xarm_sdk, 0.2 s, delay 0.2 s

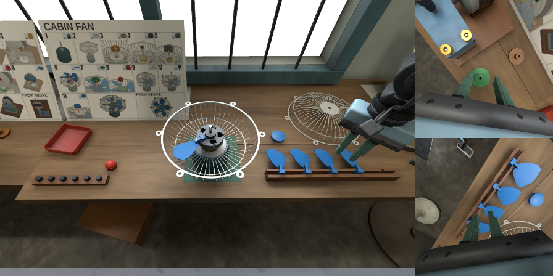R 453 -337 885, -4 2 -100, 66 75 -1, 21. L 487 686 842, 18 17 -97, 69 -72 0, 44. Base. Head 0 52. Camera 204 0 1260, 62 0 -79, 0 -100 0
right.set_servo_cartesian([452.9, -337.0, 885.3, -179.6, -2.6, 139.0])
right.set_gripper_position(162)
left.set_servo_cartesian([486.8, 686.0, 842.4, 179.9, -14.1, 43.8])
left.set_gripper_position(341)
base.move(0.0, 0.0, 0.0)
head.move(0.0, 52.0)

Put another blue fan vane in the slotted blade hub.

right.set_servo_cartesian([448.4, -401.8, 866.0, -179.8, -2.5, 175.0])
left.set_servo_cartesian([487.0, 685.9, 842.2, 179.9, -14.1, 43.8])
base.move(-0.1, -0.1, 0.0)
